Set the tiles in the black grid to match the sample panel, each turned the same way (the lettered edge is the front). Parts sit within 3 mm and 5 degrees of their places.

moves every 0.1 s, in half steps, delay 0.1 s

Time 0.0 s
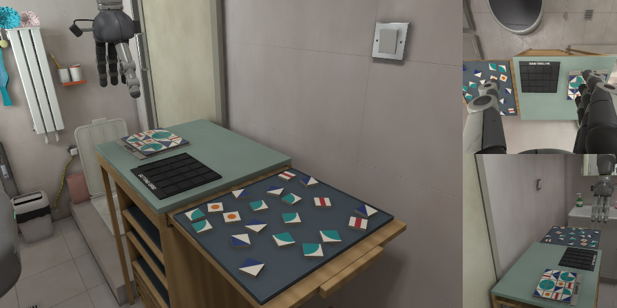C524 R426542471500600500445500583152t500408676i530590678m500590678r470590678e393461379

hold
B504500495
B514500481
R504502500 B526499464
B537498449
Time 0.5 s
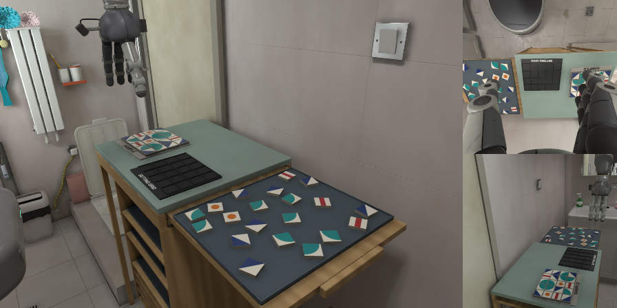C524 R438542471501600500450500586152t500408676i530590678m500590678r470590678e400461381

R507502499 B543498442
B545498440
B542498442
B536498450
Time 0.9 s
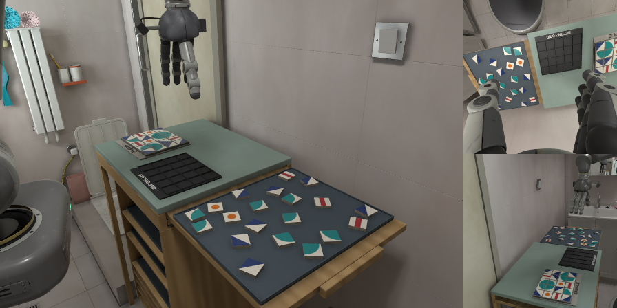C524 R476543465500600500466500594152t500408676i530590678m500590678r470590678e422461383

B526499465
B513499484
R491496502
hold
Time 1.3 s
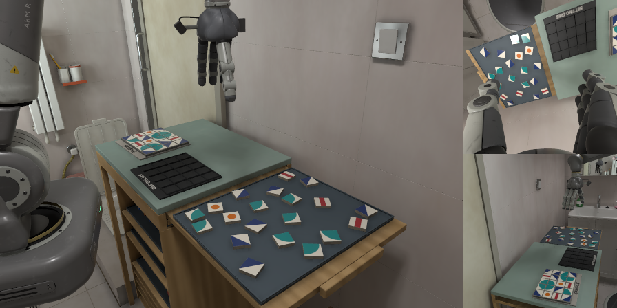C524 R490543461499600500472500596152t500408676i530590678m500590678r470590678e430461383

hold
hold
R500500500i500501500r500501500 B500500500
Ri500508497r500508497
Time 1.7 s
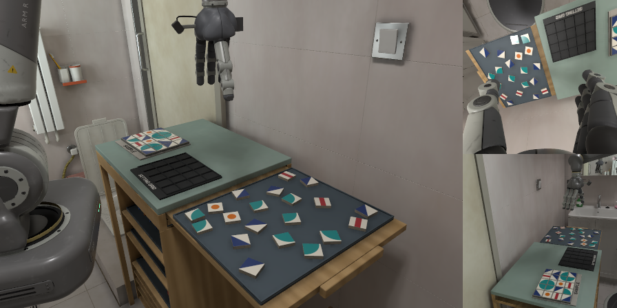C524 R489542461500600500472500596152t500408676i530591678m500590678r470591678e430461383

Ri500517491r500517491
Ri500528483r500528483
Ri500523485r500523485
Ri500517488r500517488
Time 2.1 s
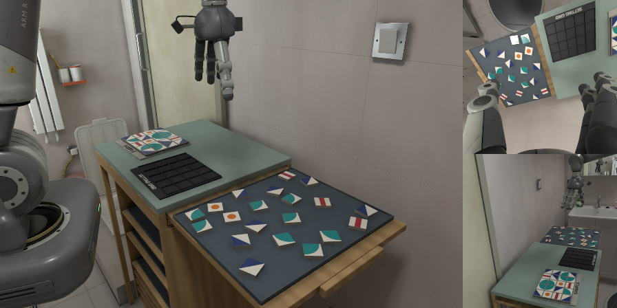C524 R489542461500600500472500596152t500407676i530616664m500590678r470617664e430461383

Ri500508493r500508493
hold
hold
R514506491t500506500m500494500
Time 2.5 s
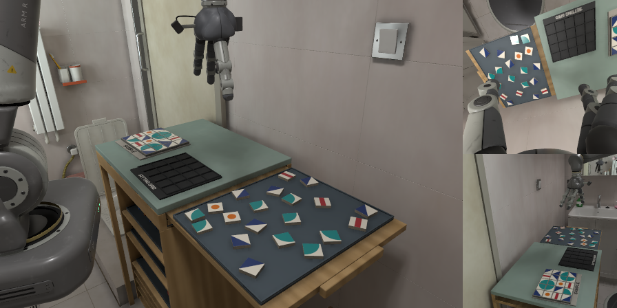C524 R489542461500600500472500596152t500407676i530624657m500590678r470624657e430461383

R533512483500502500500t500512500m500488500
R556520472502506500500t500511500m500489500
R572526464502510500500t500510499m500490499
R579528461502512500500t500508499m500489499
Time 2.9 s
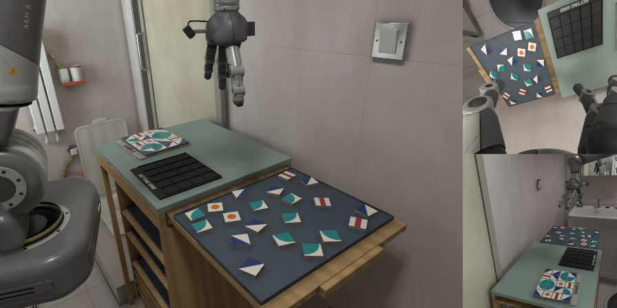C524 R500547455500600501476499597133t500420676i530624657m500577678r470624657e434462383

R582530460502512500500t500507500m500489500
R582530458502512499500t500506500m500488500
R582530458502514499500t500507500m500487500
R582530460502512499500t500507500m500488500
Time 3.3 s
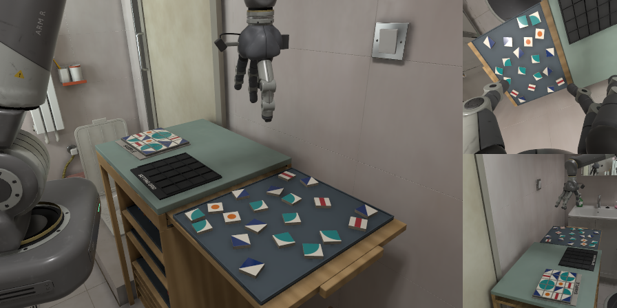C524 R519553446499600502486498599110t500428676i530624657m500561678r470624657e444465384

R577530463500510500500t500508499m500488500
R566524466500510500500t500509499m500488498
R552518473502508499500t500509500m500488494
R535512482t500509500m500488488
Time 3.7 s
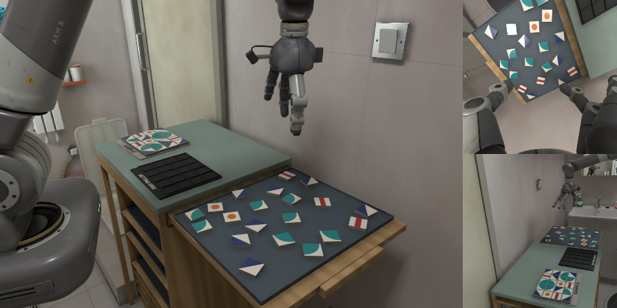C524 R534559439499600503493497600085t500437676i530624657m500546676r470624657e453469384

R523508489t500510500m500487484
Rt500510500m500490489
R502500499t500510498m500497494
Rt500512491m500498498
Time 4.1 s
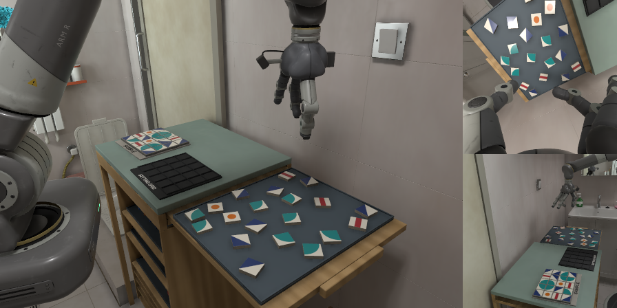C524 R537560437499600503494497600061t500448676i530624657m500532661r470624657e455470384

Rt500512487
Rt500512484
Rt500510493i500500501m500497499r500500501
R500500500t500506502i500495504m500488496r500495504
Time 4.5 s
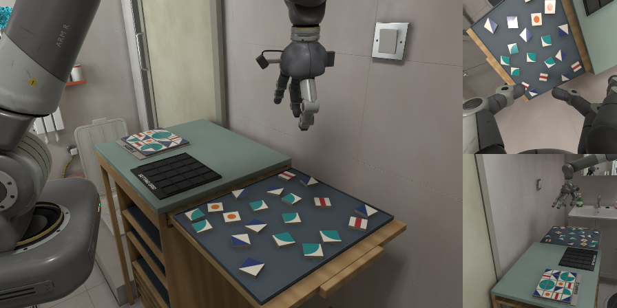C524 R537560437500600503494497600044t500464660i530625657m500531659r470625657e455470384

Rt500497502i500499500m500500501r500499500
Rt500499497i500501499r500501499
R500504502t500500495m500506502
R495518511t500500498m500501500
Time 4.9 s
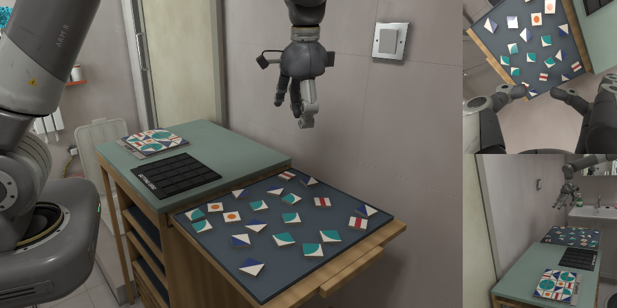C524 R537560438500600503494497600042t500465659i530621660m500530660r470621660e455470384

R488538524500504500500t500504499i500501499m500490496r500501499
R483560537500514500500t500501499i500503498m500501500r500502498
R479576546500524500500t500504498i500501499m500497499r500501499
R480584551500528500500t500500499i500503497m500506502r500505496
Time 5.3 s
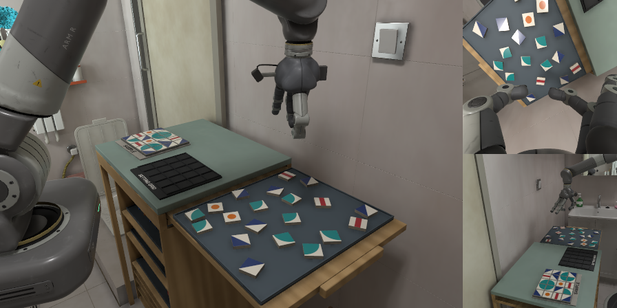C524 R533573445500600503504497600037t500467658i530623659m500527659r470621660e458473388

R477586552500530500500
R475586552500532498500t500499501r500503497
R477588552500530498500
R478588548500530498500
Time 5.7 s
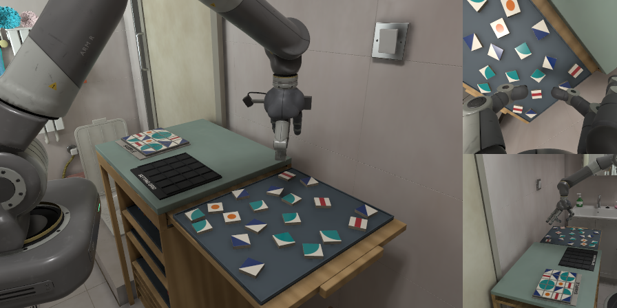C524 R528592457500600502528498596041t500467658i530625657m500531660r470625657e462479397

R482586541500528498500
R487576530502518499500
R491564519502508499500
R496546507
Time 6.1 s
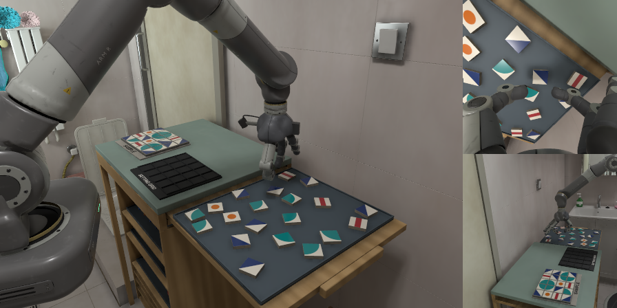C524 R525610464501600502542498591041t500467658i530625657m500531660r470625657e466485405

R500528502
R500512500
hold
hold
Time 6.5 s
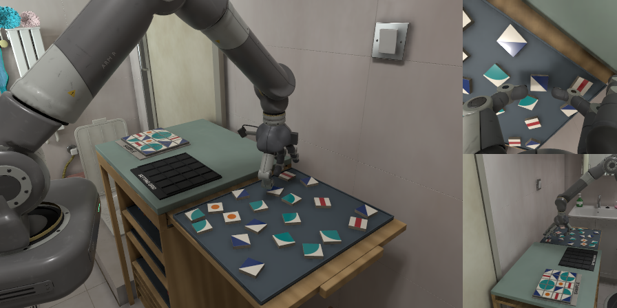C524 R525614464501600503542497591041t500467658i530625657m500531660r470625657e467487406

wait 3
R504504499
R507508497
R507508497
R504508501
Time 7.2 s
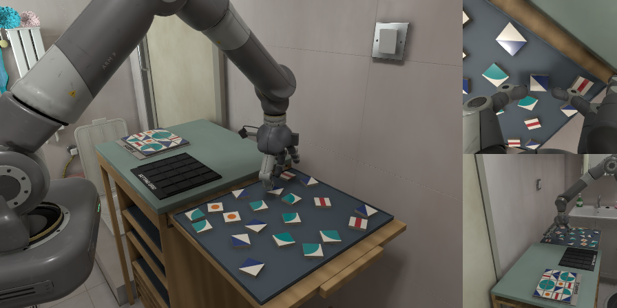C524 R526615464501600503541497591041t500467658i530625657m500531660r470625657e468488406

R502508500
R500508500
R500508500500502500500
R500508500
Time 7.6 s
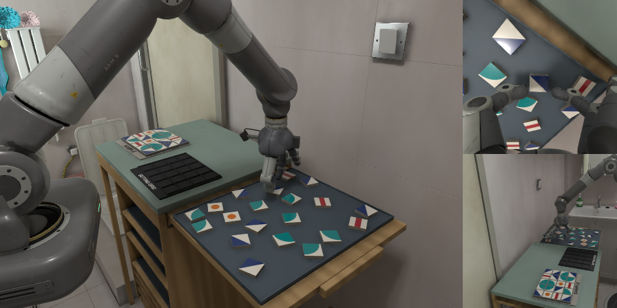C524 R526617464501600503542497591041t500467658i530625657m500531660r470625657e469489407

R500508500
R500510500
R500510500
R500508500
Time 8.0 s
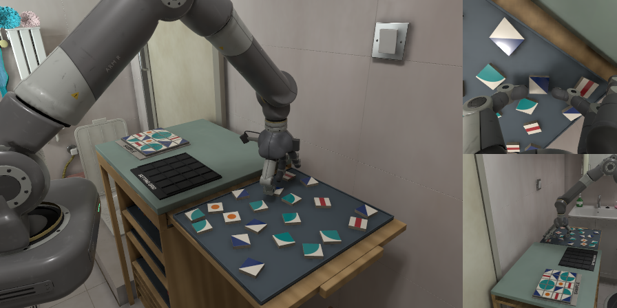C524 R526619464501600503542497591041t500467658i530625657m500531660r470625657e469490407

R500508500
R500508500
R500508500
R498508500
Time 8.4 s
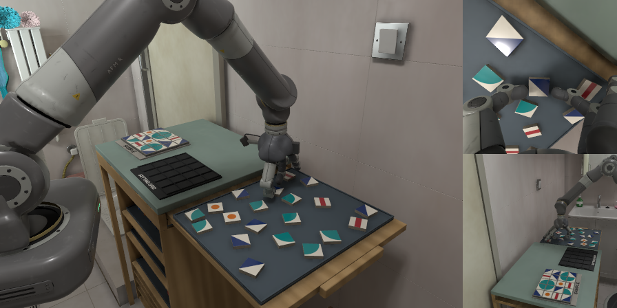C524 R526621464501600503542497591041t500467658i530625657m500531660r470625657e470491408

R498508500
R500508500
R500510500
R500510500
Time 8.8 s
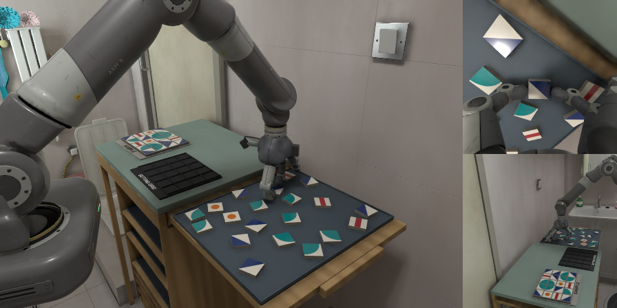C524 R526623464501600503542497591041t500467658i530625657m500531660r470625657e471492408

R500508498
R500500500
hold
hold
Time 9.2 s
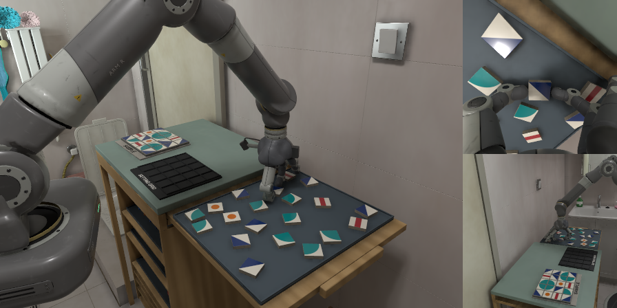C524 R526623464501600502542497591041t500467658i530625657m500531660r470625657e471492408

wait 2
Rt500499500
R500498500
R500494500
R500490500
R500492498
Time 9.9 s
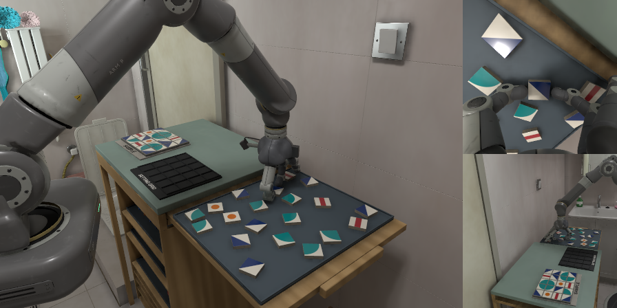C524 R526622464501600503542497591041t500466658i530625657m500531660r470625657e470491408

hold
hold
Rt500503500m500498500
Rt500506500m500495500
hold
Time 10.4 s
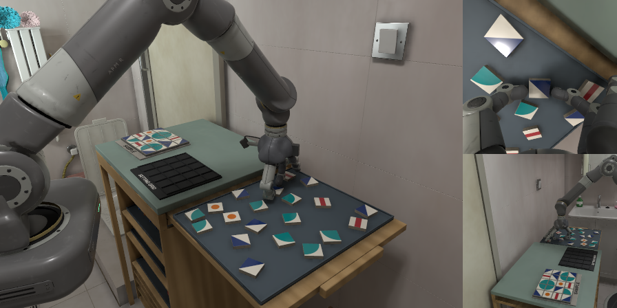C524 R526622464501600503542497591039t500468658i530625657m500530660r470625657e470491408

Rt500504500m500495500
Rt500503500m500495500
Rt500499500m500499500
Rt500499499i500496504m500498498r500496504
R500500500t500501499i500493506m500496498r500493506
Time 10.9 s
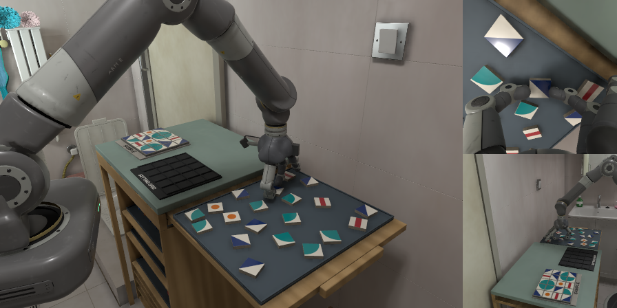C524 R526621464501600503542497591032t500471658i530625657m500526661r470625657e470491408

R500496500m500497499
R500482502
R498464501i500496503r500496503
R484442506500504500500i500496503r500496503
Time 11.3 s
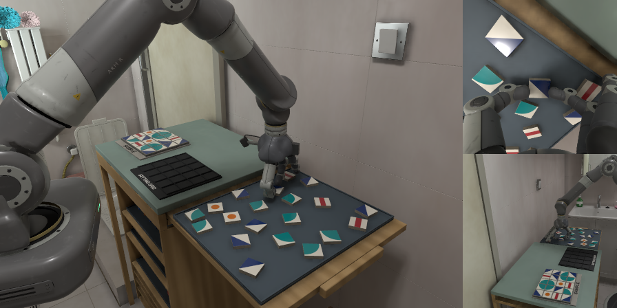C524 R526619464501600503542497591032t500470658i530618663m500526660r470618663e469489407

R468428513500510500500i500496503r500496503
R447432524500514500500
R428450534500518502500
R417466540500520502500
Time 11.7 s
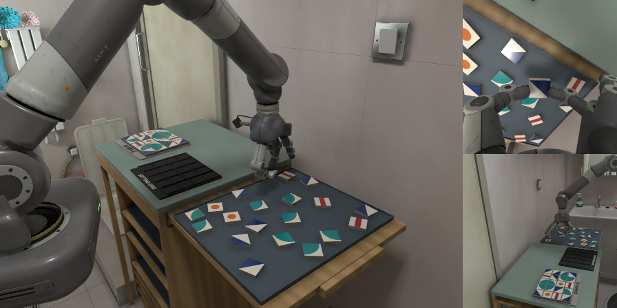C524 R517605468502600503550496587032t500470658i530614666m500526660r470614666e458480406

R412476541498520501500
R410480540498518500500
R410482542500518500500
R410482542500518502500
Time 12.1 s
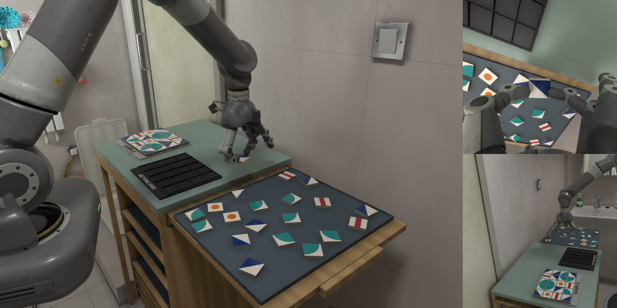C524 R497599478503600502562497578032t500470658i530614666m500526660r470614666e447475409

R412480543500518502500
R412480543500520500500
R410480542500520500500
R410482540500518502500
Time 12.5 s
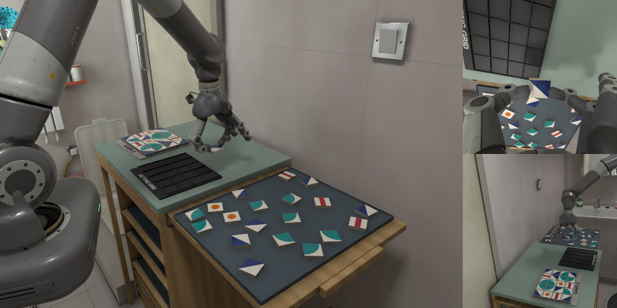C524 R477595487503600502574497567032t500470658i530614666m500526660r470614666e437473411

R414484541500516502500
R423488537502510500500
R435496530502504500500
R455506518
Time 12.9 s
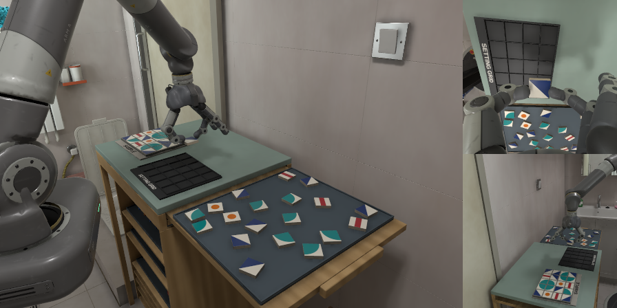C524 R459592496503600502580497559032t500470658i530614666m500526660r470614666e431472414

R475514510500500502500
R490510506
hold
R500500500
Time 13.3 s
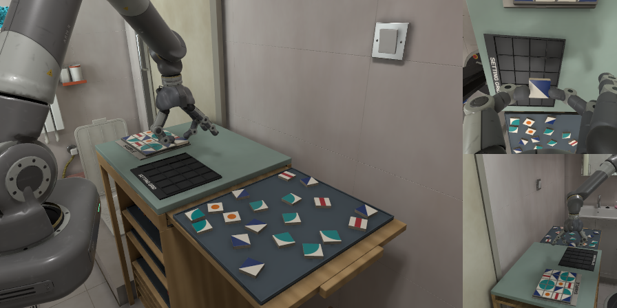C524 R454594498502600502581497559032t500470658i530614666m500526660r470614666e430473416

hold
hold
hold
R498508518
R496520542
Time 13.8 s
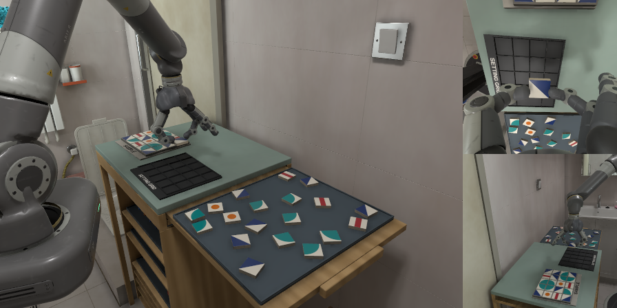C524 R454595500502600502581497559032t500470658i530614666m500526660r470614666e431474417

R493536566
R492546578
R493554564500502498500
R494558542
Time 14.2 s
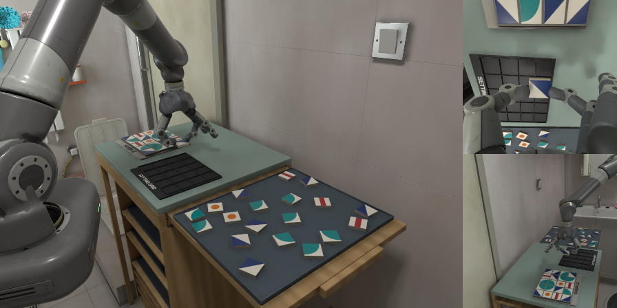C524 R453605514502600501581498559032t500470658i530614666m500526660r470614666e432485431

R497546522
R500530508
R500514500
hold
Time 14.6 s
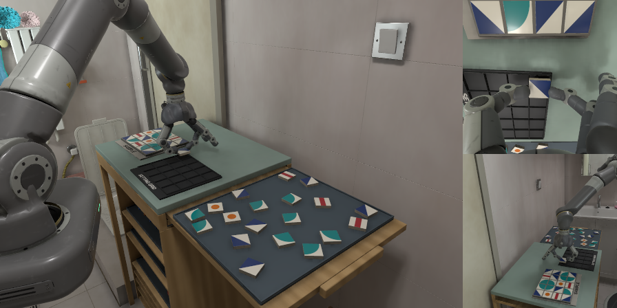C524 R452612518503600501581497559032t500470658i530614666m500526660r470614666e433489435

hold
hold
hold
R500506500
R500512500
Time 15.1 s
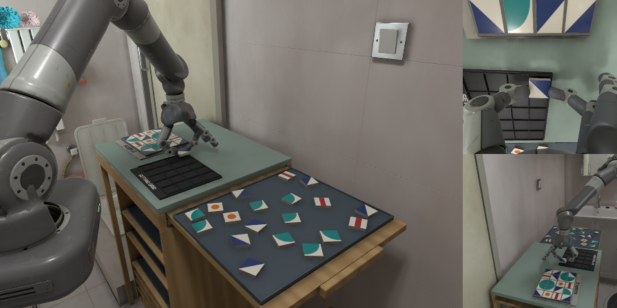C524 R452613517503600502581497559032t500470658i530614666m500526660r470614666e433489435

R500512500
R500510500
hold
hold
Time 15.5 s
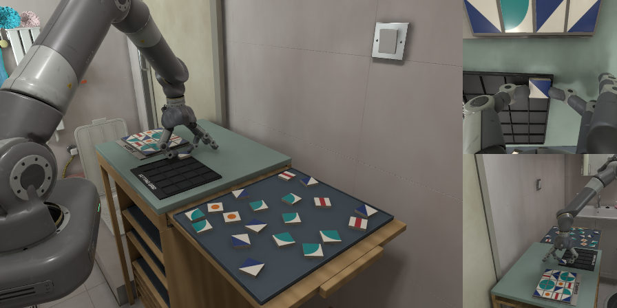C524 R452615518503600502581497559032t500470658i530614666m500526660r470614666e433490436

hold
R500500498m500498499
R500502498t500501500m500499500
Rt500499500m500501500
R500496498t500497500m500502500
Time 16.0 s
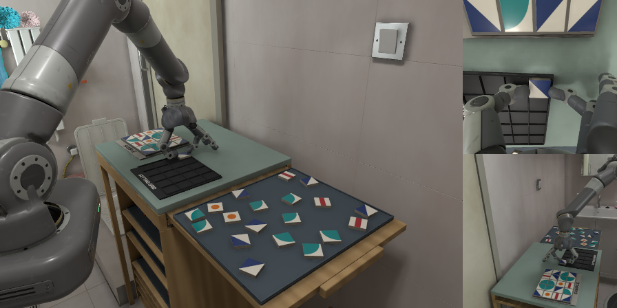C524 R452615517503600502581497559032t500470658i530614666m500526660r470614666e433490436

R505480497t500496500m500504500
R513464491500502500500i500505496m500505500r500505496
R533460473500512500500i500508494r500508494
R553464457500522500500i500508493r500508493
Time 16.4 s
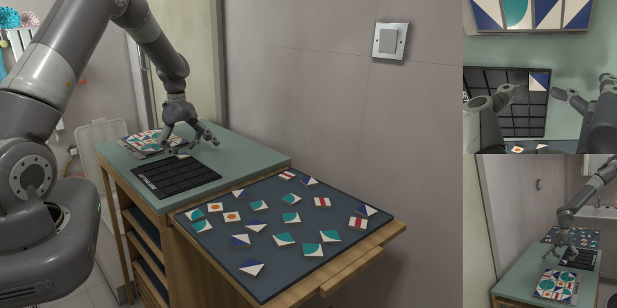C524 R456609515503600502583497555040t500467658i530618663m500530660r470618663e434487432

R565478450500530502500i500506495r500506495
R565492450500534502500
R565498450500534500500
R568498448500534500500i500504496r500504496
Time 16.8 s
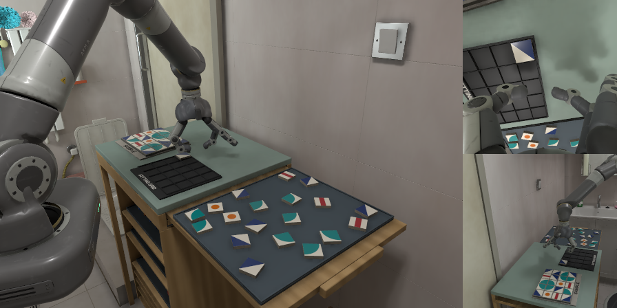C524 R470606503503600501594497533041t500466658i530622660m500531660r470622660e437482426

R566500448500536500500
R566500448498536500500i500504496r500504496
R566500448498534500500
R565500450500534500500
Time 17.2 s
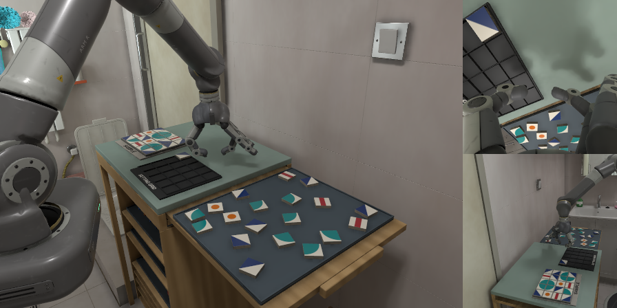C524 R485606492503600500600497506042t500466658i530621660m500531660r470621660e441481422

R568500448500536500500
R566500448500536500500
R566500448500536500500
R566500448498534500500r500505496
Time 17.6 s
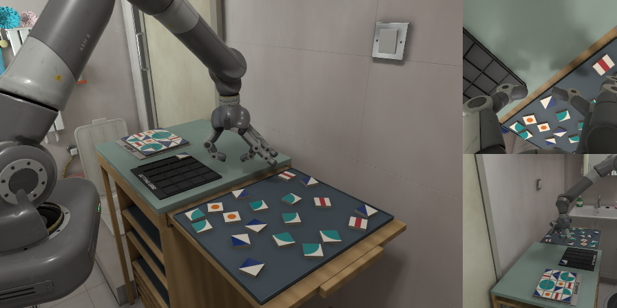C524 R500606480502600500597498478042t500466658i530622660m500531660r470622660e445480419

R565500450498534500500
R565500450500536498500r500503498
R565500450500534498500
R568498448500534500500
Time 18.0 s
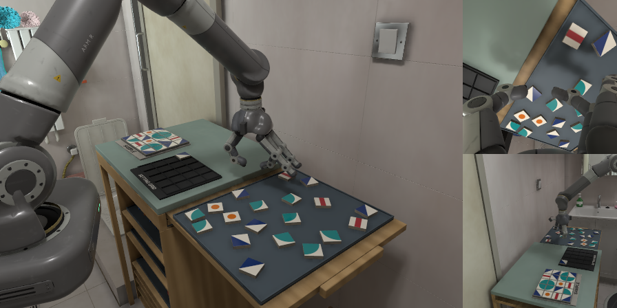C524 R515606469503600499588497453042t500466658i530622660m500531660r470625656e450482417

R568500448500536500500
R566504448500536500500
R563514449500532500500
R561528453500528500500
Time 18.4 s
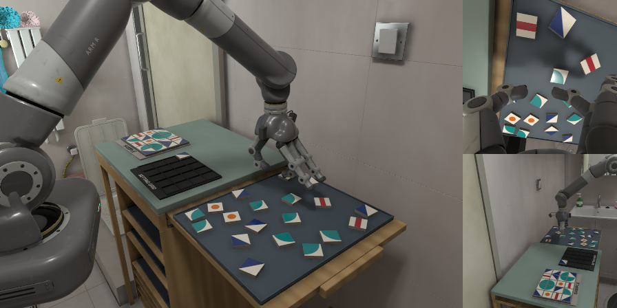C524 R529607457502600498572498431042t500466658i530622660m500531660r470624658e457485415

R546544464500518498500
R527552480500508498500
R510542492
R503528497
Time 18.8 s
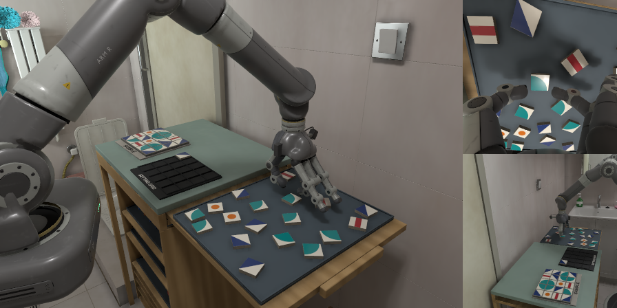C524 R537617452501600498565498424042t500466658i530622660m500531660r470624658e464491417

R500514498
hold
hold
hold
R500504500
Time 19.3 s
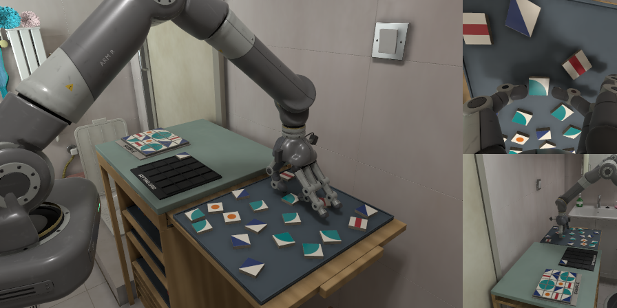C524 R537619452502600498565497424042t500466658i530622660m500531660r470624658e464492417

R500510500
R500512500498498500500
R499508498
R500504500500500500500
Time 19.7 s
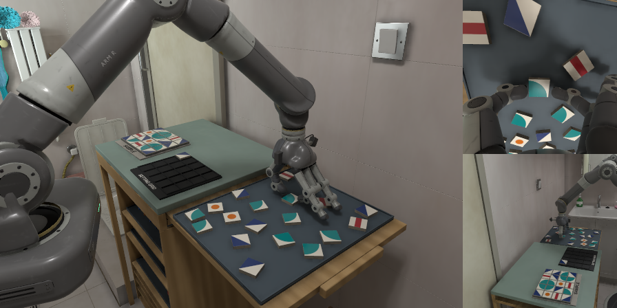C524 R537621452502600497566497425042t500466658i530622660m500531660r470624658e465493418

R500500500
hold
hold
R500500500t500506500i500503497m500495500r500501499
hold
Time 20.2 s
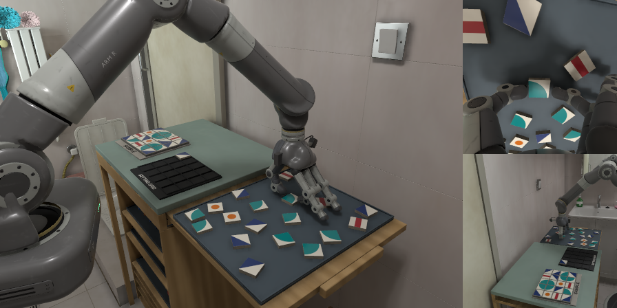C524 R537621452502600497566497425041t500467658i530622660m500531660r470624658e465493418

Rm500495500
Rt500499500m500495500
Rm500498500
Rt500500499i500502498m500498499r500500499
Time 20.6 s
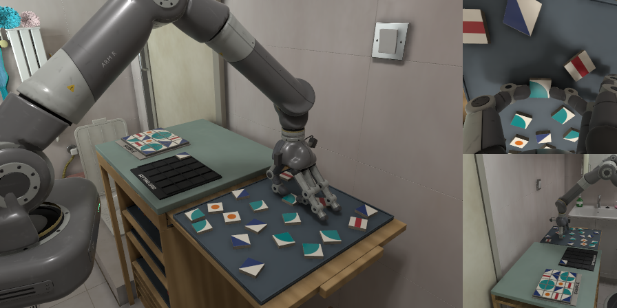C524 R537621452502600497566497425032t500470658i530621660m500526661r470623659e465493418

Rt500502499i500500499m500497499r500498502
R500496500i500499500r500497502
R498484500i500500499m500497499r500499501
R498464501i500502498
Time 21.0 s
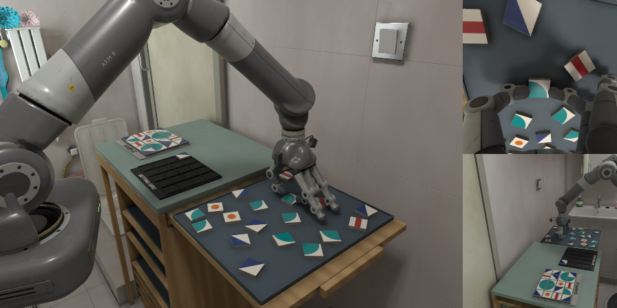C524 R537621452502600497566497425032t500470658i530616665m500525660r470618663e464492417

R486446509500492500500i500503497r500501499
R470438522500478500500
R455446534500468500500
R443466540500464500500i500505496r500498501
